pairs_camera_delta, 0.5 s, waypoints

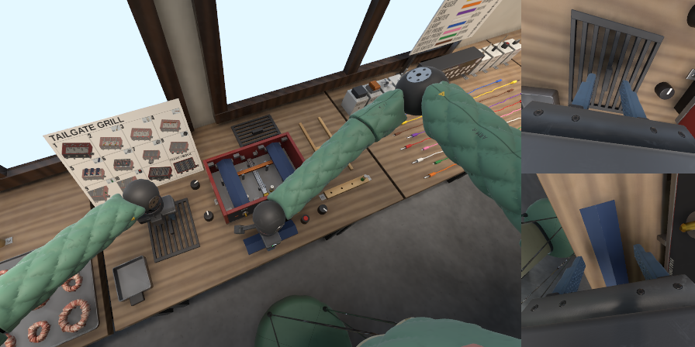R 14 214 845, -4 46 88, -39 -82 41, 79. L -326 155 843, -4 46 88, 93 -31 20, 40. Base. Camera 905, 4 -47 -88

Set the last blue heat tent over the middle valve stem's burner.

R: position x=+23 y=+9 z=+39 rotation rx=+0.0 ry=+0.0 rz=+0.0 | L: position x=+1 y=+0 z=+0 rotation rx=+0.0 ry=-0.1 rz=+0.0 | base forward=+0 left=+0 turn_left=+0.0
